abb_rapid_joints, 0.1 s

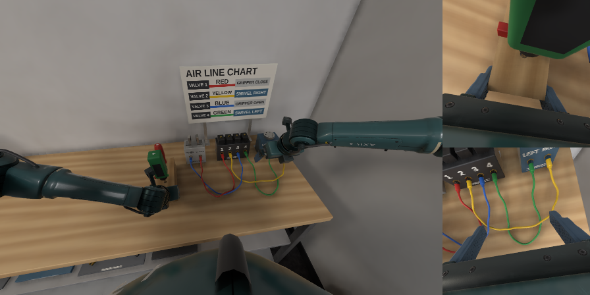R joints 102 44 -115 108 -114 55 -117, 533 -167 162, 48 10 -87, 20 -98 0, 109. L joints 80 50 -121 122 -158 74 -65, 434 239 37, 58 19 -79, 31 -95 0, 70. Torso joints 504. Base. Camera 114 5 561, 76 4 -65, 5 -100 0
T_ROB_R: MoveAbsJ [101.6,43.8,-115.0,108.1,-114.2,55.0,-117.2], vmax, fine, tool0;
T_ROB_R: g_MoveTo 109.5;
T_ROB_L: MoveAbsJ [80.0,49.6,-121.5,122.1,-157.8,73.7,-64.8], vmax, fine, tool0;
T_ROB_L: g_MoveTo 69.9;
Set_torso [503.8];
Set_base [0.0,0.0,0.0];

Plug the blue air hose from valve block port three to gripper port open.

T_ROB_R: MoveAbsJ [101.6,43.8,-115.0,108.1,-114.2,54.9,-117.2], vmax, fine, tool0;
T_ROB_L: MoveAbsJ [78.2,45.5,-120.5,123.6,-157.8,78.3,-62.1], vmax, fine, tool0;
T_ROB_L: g_MoveTo 60.0;
